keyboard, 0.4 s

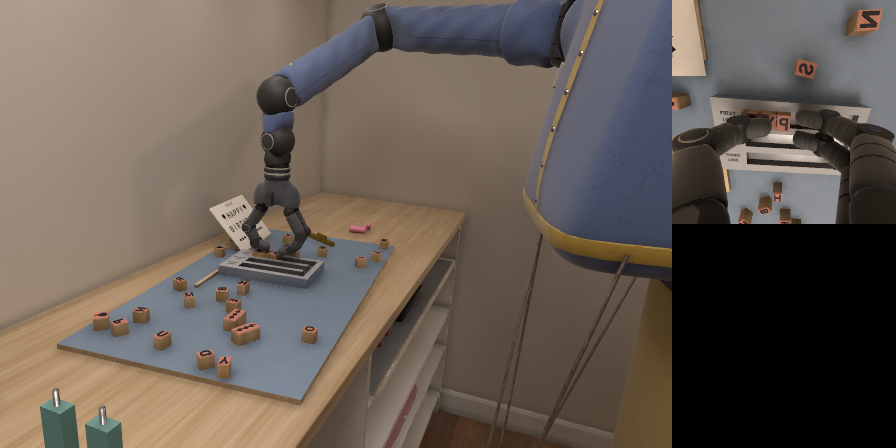R -124 406 1145, 0 100 -1, 96 0 -28, 26, tips 0 -26 159, 15 22 160, -15 22 161. Base. Camera 455, 1 28 96, 100 -5 0

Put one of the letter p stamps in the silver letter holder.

> a6 r22 s9 e2 x1 thumb 0 3 0
